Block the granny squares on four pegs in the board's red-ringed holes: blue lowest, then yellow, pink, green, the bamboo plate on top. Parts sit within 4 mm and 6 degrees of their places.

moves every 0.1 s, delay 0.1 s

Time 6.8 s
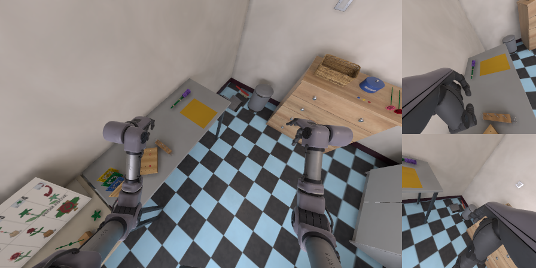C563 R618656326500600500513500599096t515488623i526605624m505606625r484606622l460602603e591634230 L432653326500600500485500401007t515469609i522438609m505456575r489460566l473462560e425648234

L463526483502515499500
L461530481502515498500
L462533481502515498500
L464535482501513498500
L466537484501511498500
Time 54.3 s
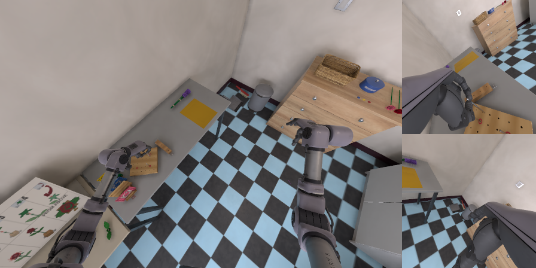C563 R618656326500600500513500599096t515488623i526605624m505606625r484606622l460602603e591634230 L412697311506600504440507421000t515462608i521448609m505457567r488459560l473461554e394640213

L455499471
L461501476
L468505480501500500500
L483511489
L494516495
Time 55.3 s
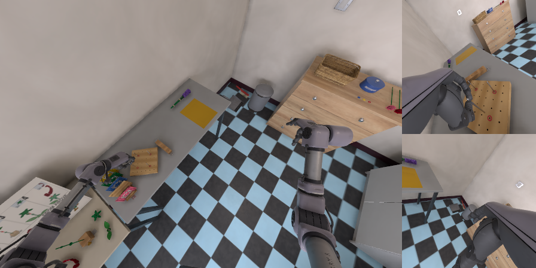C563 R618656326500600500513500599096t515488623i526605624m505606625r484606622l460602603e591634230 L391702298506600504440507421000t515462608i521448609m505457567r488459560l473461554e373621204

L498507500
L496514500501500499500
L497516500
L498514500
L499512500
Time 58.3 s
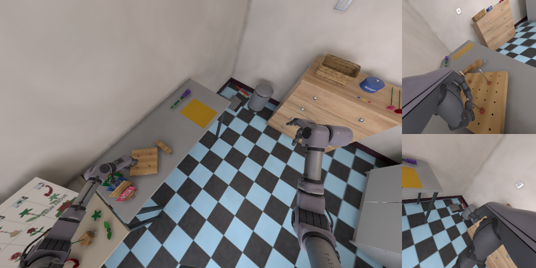C563 R618656326500600500513500599096t515488623i526605624m505606625r484606622l460602603e591634230 L390716298507600505440509421000t515462608i521448609m505457567r488459560l473461554e382631208

Lt500501500i500499500
hold
Lt500501500i500499500
Lt500501500i500499500
Lt500504500i500497500
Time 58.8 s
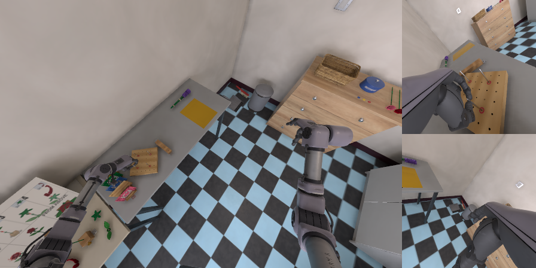C563 R618656326500600500513500599096t515488623i526605624m505606625r484606622l460602603e591634230 L390717298507600505440509421000t515463608i521447610m505457567r488459560l473461554e382631208

Lt500507500i501492500m500500502r500500502l500500502
Lt501505500m500500504r500501504l500501503
Lt500502500m500500505r500501504l500501504
Lm500500504r500501504
Lm500500503l500500502
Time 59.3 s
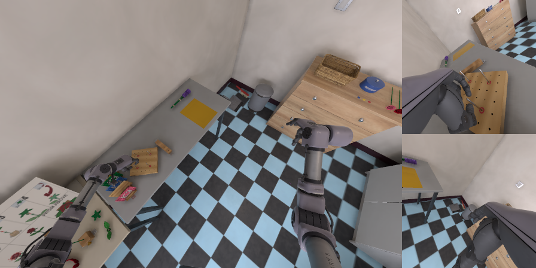C563 R618656326500600500513500599096t515488623i526605624m505606625r484606622l460602603e591634230 L390717298507600505440509421006t515469608i522439610m505457572r489460564l473462558e382631208

L500499500l500500501
L500492500
L500485500
L499479500
L499477500
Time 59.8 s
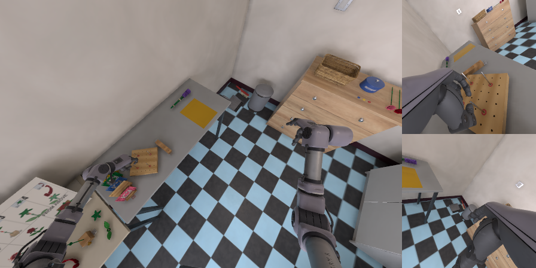C563 R618656326500600500513500599096t515488623i526605624m505606625r484606622l460602603e591634230 L390713298507600505440509421006t515469608i522439610m505457574r489460566l473462559e380629207

L500479500
L501485500
L501492500
hold
hold
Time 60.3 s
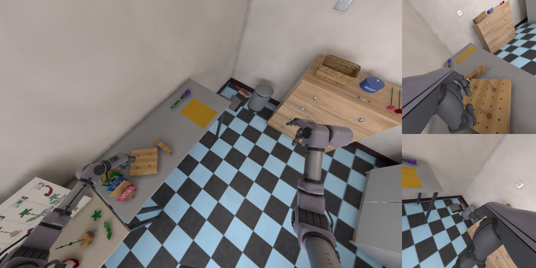C563 R618656326500600500513500599096t515488623i526605624m505606625r484606622l460602603e591634230 L390704298507600505440508421006t515469608i522439610m505457574r489460566l473462559e374622205

hold
Lt500501501i500498502m500500501
Lt500507508i501490510m500499512
Lt500522516i502473516m500486535
Lt500534514i503463512m500463547
Lt501532507i503469504m500442537
Lt501522500i501485499m500450517
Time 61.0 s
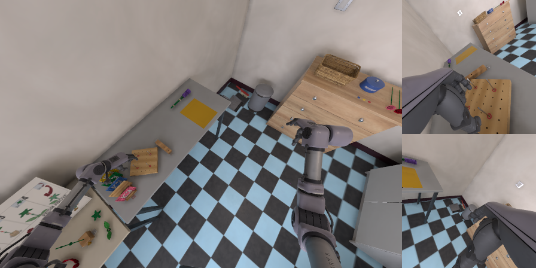C563 R618656326500600500513500599096t515488623i526605624m505606625r484606622l460602603e591634230 L390704298507600505440508421060t515495625i525406626m505435617r489460566l473462559e374622205

Lt500511498i501494498
Lt500506498i500497499m500489499
Lt500503499
hold
hold
hold
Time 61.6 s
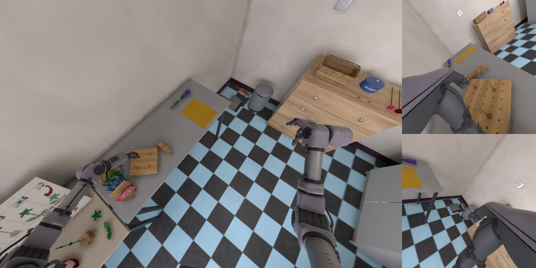C563 R618656326500600500513500599096t515488623i526605624m505606625r484606622l460602603e591634230 L390704298507600505440509421096t515513623i526394624m505394625r489460566l473462559e374622205

hold
L501492504t500492501i499506501m500503500
L503483509t500489501i499509501m500506500
L505474514t500487501i499511501m500509500
L507468517t500488500i499510500m500511500
L507466518t500488500i499510500m500511500
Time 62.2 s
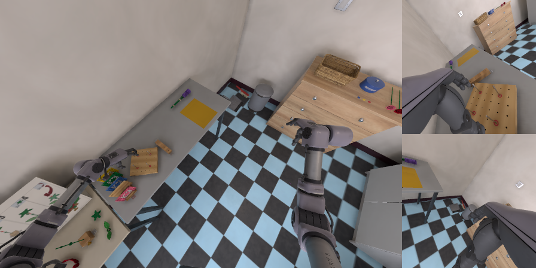C563 R618656326500600500513500599096t515488623i526605624m505606625r484606622l460602603e591634230 L391698301507600505440509421085t515502624i525403625m505400625r489460566l473462559e372620206

L507468517t500488500i499511500m500511500
L506475513t500488500i499511500m500511500
L504483509t500489500i499511500m500511500
L502492504t500489500i499511500m500511500
Lt500491500i499511500m500511500
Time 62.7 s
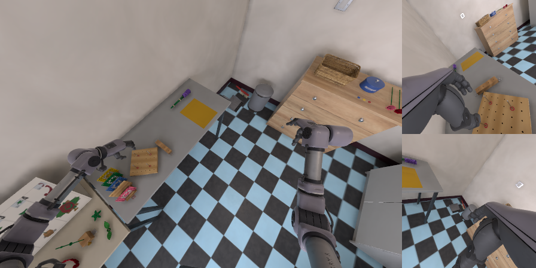C563 R618656326500600500513500599096t515488623i526605624m505606625r484606622l460602603e591634230 L394683309507600505440508421051t515484624i523420625m505417625r489460566l473462559e367614211

Lt500492500i499511500m500511500
Lt500492500i499511500m500511500
Lt499493500i499505500m500510500
Lt500498500i500504500m500505500
Lt500498500m500504500
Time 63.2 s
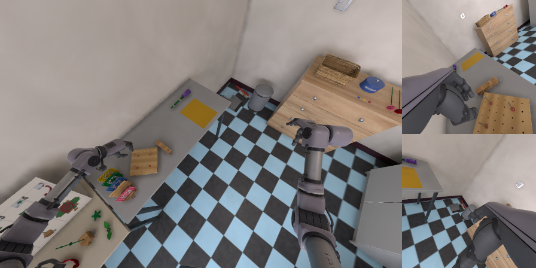C563 R618656326500600500513500599096t515488623i526605624m505606625r484606622l460602603e591634230 L395683309507600505440508421020t515471624i522436626m505435625r489460566l473462559e367614211

Lt501500500i500502500m500501500
Lt500501500 B499501499
Lt500498500m500501500 B492507493
Li500502499 B481516485
Lt499500500i500499500 B470526476
Lt500499500i500499500 B462533470
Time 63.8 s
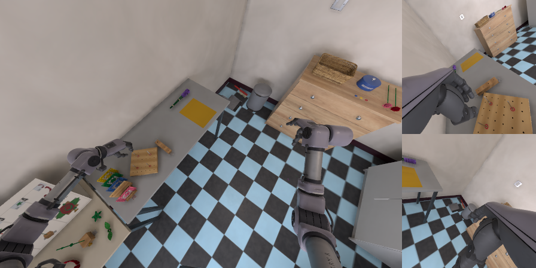C564 R618662329500600500513500599096t515488623i526605624m505606625r484606622l460602603e590641232 L394689312507600505439509421016t515469624i522438625m505438625r489460566l473462559e366620214

B456538465
B453541462
B455540463
B459537466
B465531472
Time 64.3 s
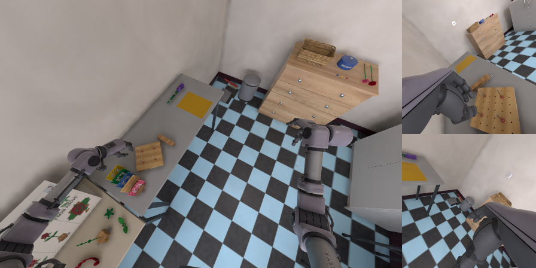C564 R619657325500600500514500599096t515488623i526605624m505606625r484606622l460602603e591635229 L396684311507600505439508421016t515469624i522437625m505438625r489460566l473462559e368615213

B474522479
B484514486
hold
hold
hold
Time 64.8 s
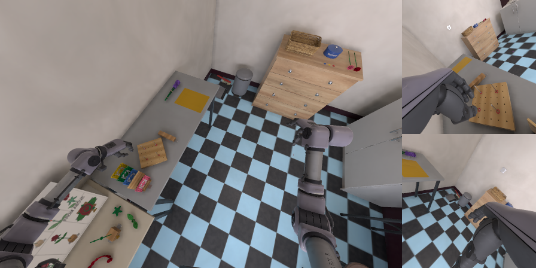C564 R620661329500600500513500599096t515488623i526605624m505606625r484606622l460602603e593639233 L397687313507600505439508421016t515469624i522437625m505438625r489460566l473462559e369618215

hold
hold
hold
L499501497500505500500
L498503493500510501500
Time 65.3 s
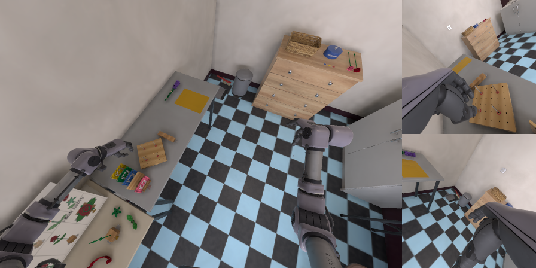C563 R616657331500600500514500599096t515488623i526605624m505606625r484606622l460602603e588635235 L392684316507600505439509421016t515469624i522437625m505438625r489460566l473462559e364615218

L497504489500514501500
L498505486500518501500
L497505486500519501500
L497505487500519501500
L497505487500519501500
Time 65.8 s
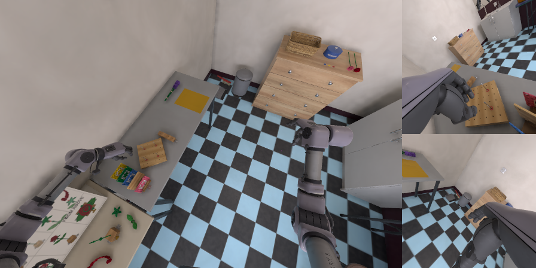C563 R616657331500600500514500599096t515488623i526605624m505606625r484606622l460602603e588635235 L391686310506600504420507440016t515469624i522437625m505438625r489460566l473462559e362611220

L497506487499520501500
L497506488499520502500
L498506488500520502500
L497507485500519501500
L496509483499519501500
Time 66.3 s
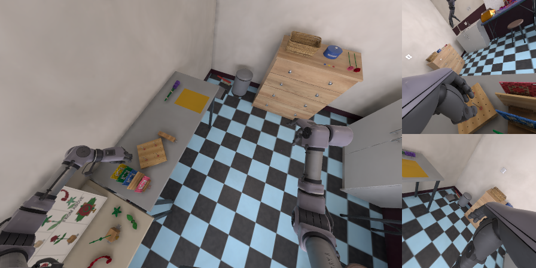C563 R616657331500600500514500599096t515488623i526605624m505606625r484606622l460602603e588635235 L390689303505600502404505473016t515469624i522437625m505438625r489460566l473462559e365614223

L496511482499519502500
L496512483500519502500
L496512483500519502500
L496512484500519501500
L497512485500519501500
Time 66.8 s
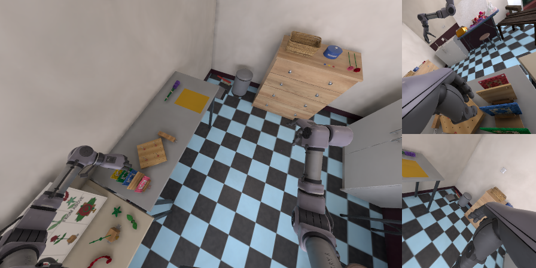C563 R616657331500600500514500599096t515488623i526605624m505606625r484606622l460602603e588635235 L387694295503600501400503504016t515469624i522437625m505438625r489460566l473462559e368619224

L497512486499519502500
L498511487499519502500
L498511490500516501500
L498512493500510501500
L499513495
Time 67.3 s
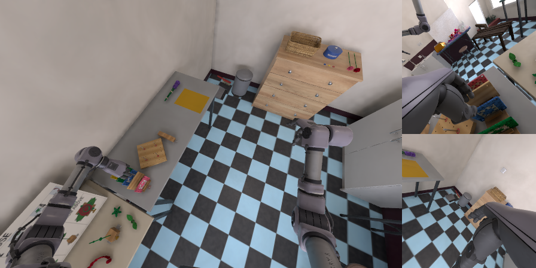C563 R616657331500600500514500599096t515488623i526605624m505606625r484606622l460602603e588635235 L386701287501600500408501540016t515469624i522437625m505438625r489460566l473462559e374626225

L500508498
L500503500
hold
hold
hold
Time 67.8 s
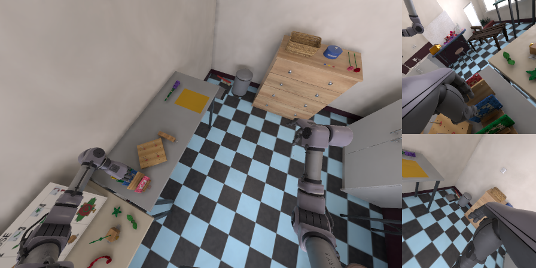C563 R616657331500600500514500599096t515488623i526605624m505606625r484606622l460602603e588635235 L385705286500600500410500543016t515469624i522437625m505438625r489460566l473462559e377629226

L499509499500501500500t500499500i500501500m500501500
L498518499t500494499i500504499m500503499r500500499l500500499
L499519499t500498500i500502500m500502500r500500501l500500501
L499515500t500495499i500503499m500503499r500500499l500500499
L500508500t500502501i500500501m500500501r500500501l500500501
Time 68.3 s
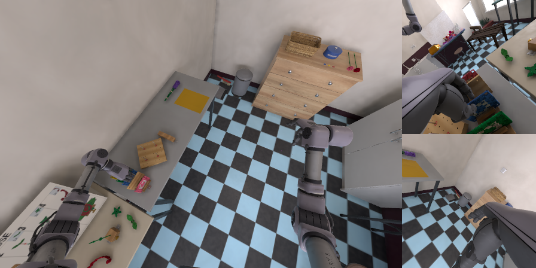C563 R616657331500600500514500599096t515488623i526605624m505606625r484606622l460602603e588635235 L385711285500600500410500544010t515465624i522440625m505440625r489460566l473462559e381632227

L500503500t500498501i500503501m500503501
Lt500498501i500503501m500504501
Lt500496500i499506500m500505500
Lt500495500i499507500m500506500
Lt500495500m500505500
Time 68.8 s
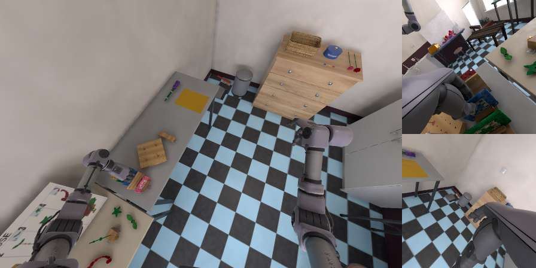C563 R616657331500600500514500599096t515488623i526605624m505606625r484606622l460602603e588635235 L385712285500600500410500544003t515463625i521444626m505445626r489460566l473462560e382633228

Lt501490496i500506497m500505497r500500499l500500499
Lt502479491i499510495m500508494r500500497l500500497
Lt504471486i499513493m500512492
L500498501r500500497
L500488501i499515493m500513493r500500497l500500498
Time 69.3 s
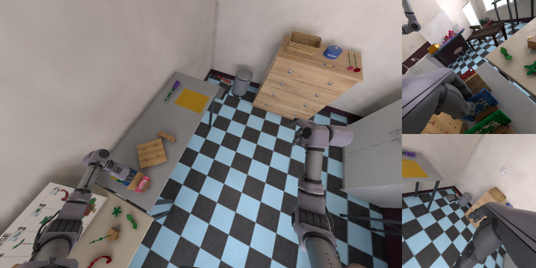C563 R616657331500600500514500599096t515488623i526605624m505606625r484606622l460602603e588635235 L385712285500600500410500544000t515460624i521446626m505446625r489460564l473462557e382633228

L500477500r500500497l500500498
L498465500r500500497l500500498
L499455500r500500497l500500498
L500449501
L503450503501501501500r500499498l500499498
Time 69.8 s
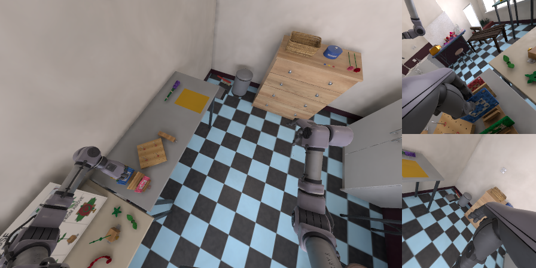C563 R616657331500600500514500599096t515488623i526605624m505606625r484606622l460602603e588635235 L385695286499600500410499544000t515460624i521446625m505446625r489460559l473462554e372624224

L509466509508505508500
L515488514516510515500
L520501517519513519500r500499499l500499498
L521505520521514521500
L521506523523513521500
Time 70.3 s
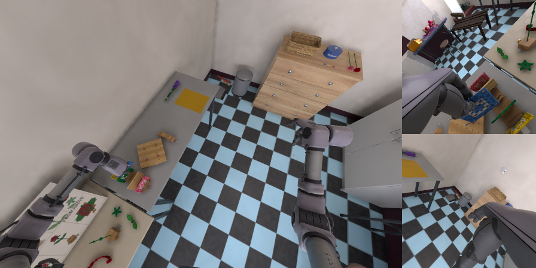C563 R616657331500600500514500599096t515488623i526605624m505606625r484606622l460602603e588635235 L390684293479595524422469554000t515460624i521446625m505446625r488459557l472461552e366617220

L519507522522513521500r500499499l500499499
L518507520522513522500
L518508518522513523500
L516509516521513523500
L515511516521513523500
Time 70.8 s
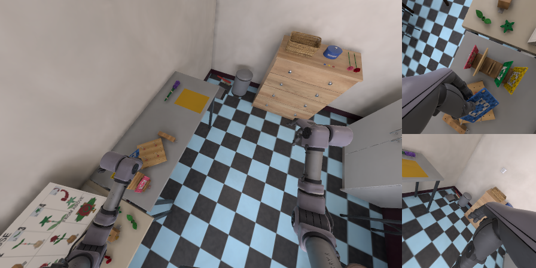C563 R616657331500600500514500599096t515488623i526605624m505606625r484606622l460602603e588635235 L398687304460568562451427548000t515460624i521446625m505446625r488458556l472460550e401646211

L516517521521513523500
L519523526521513522500
L519526525520513521500
L516527519518512519500
L512525511512509512500
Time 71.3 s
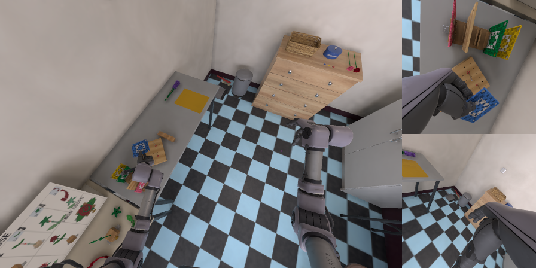C563 R616657331500600500514500599096t515488623i526605624m505606625r484606622l460602603e588635235 L407695319460517590497402518000t515460624i521446625m505446625r488458556l472460550e431653203

L508519505505505505500
L503511502502502502500
hold
hold
hold
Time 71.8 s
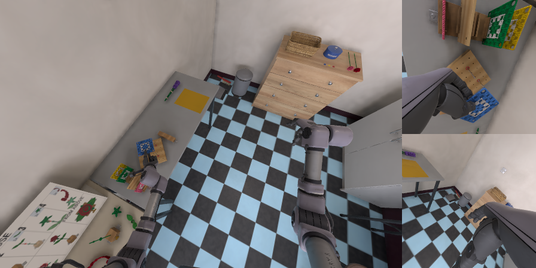C563 R616657331500600500514500599096t515488623i526605624m505606625r484606622l460602603e588635235 L411701321465507593506401509000t515460624i521446625m505446625r488458556l472460550e434653203

hold
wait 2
L499515501498501497500
L499528502496501494500
L499524502497501495500
L500514500
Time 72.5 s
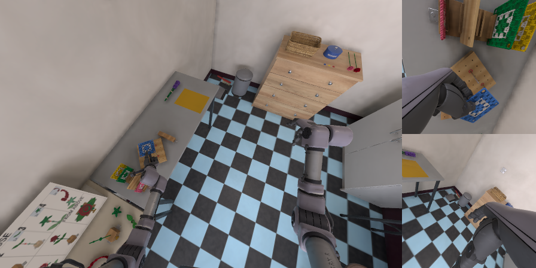C563 R616657331500600500514500599096t515488623i526605624m505606625r484606622l460602603e588635235 L410707321466511594502401512000t515460624i521446625m505446625r488458556l472460550e433653205

L500508499
L500505500
L500503501
L500503500
L500504500
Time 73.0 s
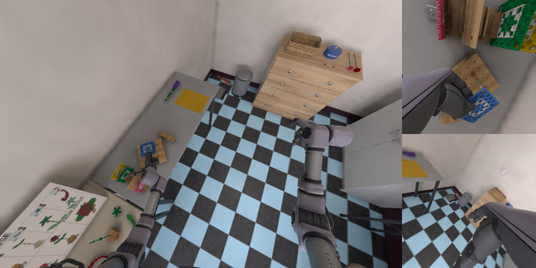C563 R616657331500600500514500599096t515488623i526605624m505606625r484606622l460602603e588635235 L410712321467512594500401513000t515460624i521446625m505446625r488458556l472460550e433653207

L500505500
L500507500
L500508499
L500506500
L500502500
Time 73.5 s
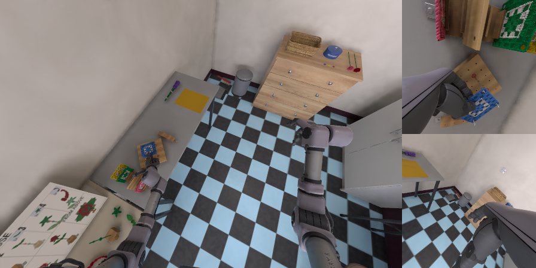C563 R616657331500600500514500599096t515488623i526605624m505606625r484606622l460602603e588635235 L410715321467512594500401513000t515460624i521446625m505446625r488458556l472460550e432653208

hold
hold
L500505500496499499500
L500509500492499497500
L500509501491499497500
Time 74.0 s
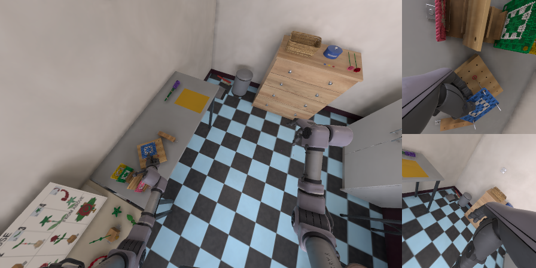C563 R616657331500600500514500599096t515488623i526605624m505606625r484606622l460602603e588635235 L410717321466516593499401517000t515460624i521446625m505446625r488458556l472460550e433653209

L500508501491500497500t503480491i499512495m500510495
L500507501488500495500t501493498i500504499m500503499
L500505501484499494500t500501500i500499500m500499500
L500503502481500493500
L500502502477500491500t500499500i500501500m500501500
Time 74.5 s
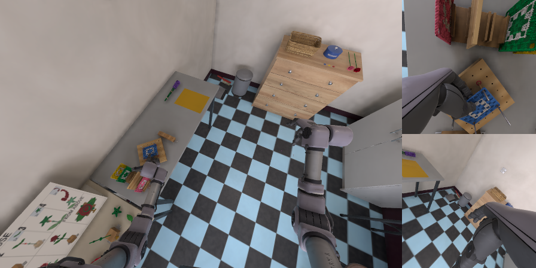C563 R616657331500600500514500599096t515488623i526605624m505606625r484606622l460602603e588635235 L410722321468540586491408539002t515462624i521444626m505445626r488458556l472460550e433654215

L499500501475500491500t500499500i500501500m500501500
L499500502475500491500t500501499i500499499m500499499
L500502500479499492500t500505499i501494499m500495498r500500501l500500501
L500502499482499493500t500508499i501492498m500492498r500501505l500501504
L501501496489500496500t500508500i501493499m500493499l501502506
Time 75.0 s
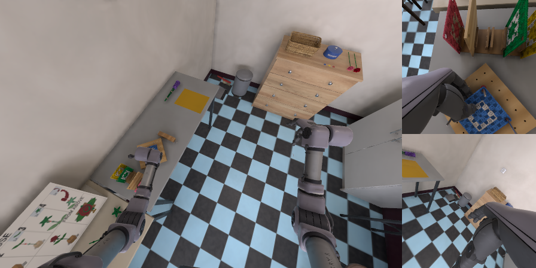C563 R616657331500600500514500599096t515488623i526605624m505606625r484606622l460602603e588635235 L411724321477575562478434572009t515465624i522441625m505441625r488458557l472460551e429652232

L501500495t500503501i500498500m500497501r500501505l501502506
L503501491t500500501m500500501r500501505l500501505
L504500490r500501505l500501503
L505495489m500501500
L505490485500499500500t500499500
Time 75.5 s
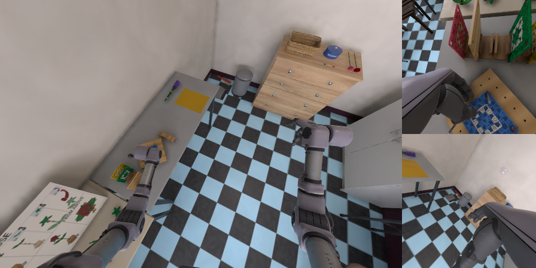C563 R616657331500600500514500599096t515488623i526605624m505606625r484606622l460602603e588635235 L412724317479579558477439576017t515470624i522437625m505437625r489460565l473462559e428651233

L502482484499498499500
L497474485497496498500
L484468489493489493500
L472464491489481489500
L461465492486477487500
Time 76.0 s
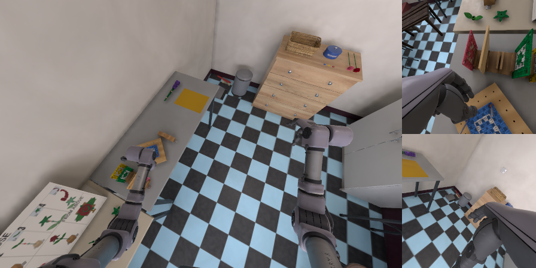C563 R616657331500600500514500599096t515488623i526605624m505606625r484606622l460602603e588635235 L409711309479584550464446576016t515469624i522437625m505437625r489460566l473463559e423652226

L457470491485477486500
L454479489485478486500
L449487487486478486500
L446494486487479487500
L448499486488481489500
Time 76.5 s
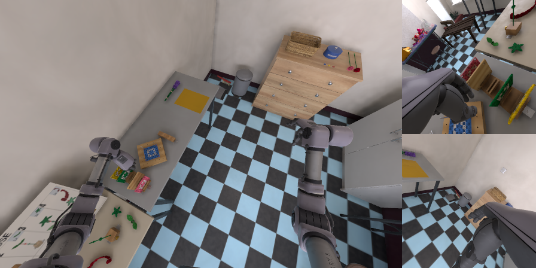C563 R616657331500600500514500599096t515488623i526605624m505606625r484606622l460602603e588635235 L389701302485597521429475566016t515469624i522437625m505437625r489460566l473463559e389637233

L451502487489482489500
L456505489491485491500
L471508492494490494500
L486511495497495497500
L496509498
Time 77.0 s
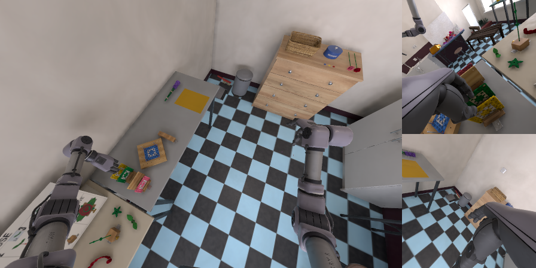C563 R616657331500600500514500599096t515488623i526605624m505606625r484606622l460602603e588635235 L365703295501600500410500544016t515469624i522437625m505437625r489460566l473463559e380626243

hold
hold
hold
hold
L499509501t500499500i500499500
L498517501500499501500t501493498i500502499m500502499r500500499
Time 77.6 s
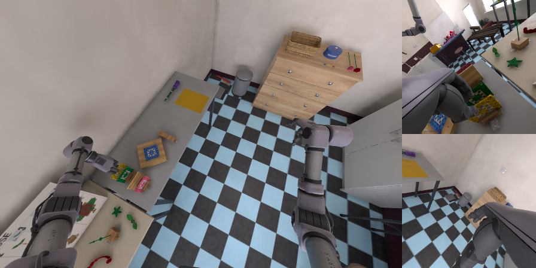C563 R616657331500600500514500599096t515488623i526605624m505606625r484606622l460602603e588635235 L365705295500600500410500544016t515469624i522437625m505437625r489460566l473463559e381626246

L499518501t500499500i500500501m500501500r500501500
L499515500t500498500i500503500m500504500
L500508500t499499501i500503501r500500501
L501503500t500497500i500505500m500504500
Lt500496500i500505500m500504500
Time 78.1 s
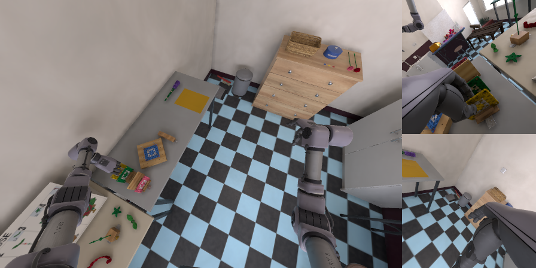C563 R616657331500600500514500599096t515488623i526605624m505606625r484606622l460602603e588635235 L364712295500600500410500543010t515466624i522439625m505441625r489460566l473463559e387627253

L499500500t500496500i499506500m500504500
Lt500496500i499505500m500504500
Lt500501500i499506500m500500501
Lt501490497i500505498m500504498r500500499
Lt502479491i499509495m500508495r500500497l500500498
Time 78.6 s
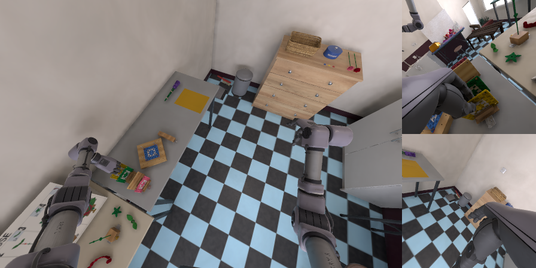C563 R616657331500600500514500599096t515488623i526605624m505606625r484606622l460602603e588635235 L364712295499600500410499543002t515463625i521445626m505445625r489460566l473463559e387627254

Lt504471486i499512493m500512493
Lt504473487i499513494r500500497l500500497
Li499515494m500512494r500500497
Lt504475489r500500497l500500498
Lr500500497l500500498
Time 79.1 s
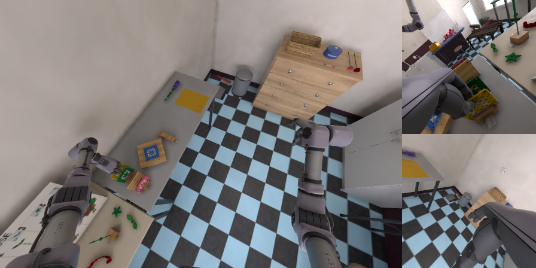C563 R616657331500600500514500599096t515488623i526605624m505606625r484606622l460602603e588635235 L364712295499600500410499543000t515460623i521445625m505445625r489460563l473463556e387627254

L500498500
L500489501t504475488r500499497l500499498
L499478500
L499465500
L500456500r500499498l500499498
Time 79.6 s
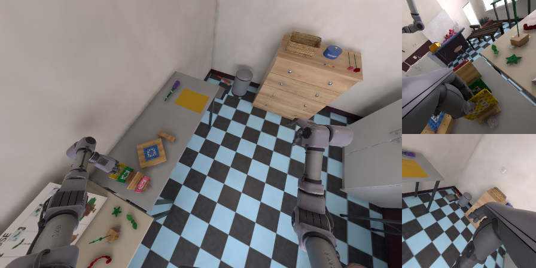C563 R616657331500600500514500599096t515488623i526605624m505606625r484606622l460602603e588635235 L364708296499600500410499543000t515460624i521446625m505445625r488459558l473462553e383627248

L502451501
L506453503502501502500
L515471507509506509500
L526493510516511516500i499516493r500499499l500499499
L534504511520513518500
